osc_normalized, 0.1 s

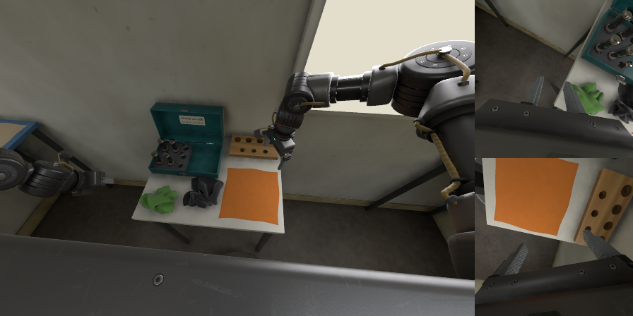R 537 -102 187, 2 6 -100, 89 45 4, 110. L 373 528 164, 41 10 -91, 25 -97 0, 40. Base. Head 5 55. Camera 122 6 741, 57 5 -82, 9 -100 0

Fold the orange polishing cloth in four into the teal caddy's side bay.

[-0.021, -0.040, -0.049, -0.017, 0.001, -0.131, -1.00, 0.000, 0.000, 0.000, 0.000, 0.000, 0.000, 0.27, 0.000, 0.000, 0.000, 0.000, 0.000]
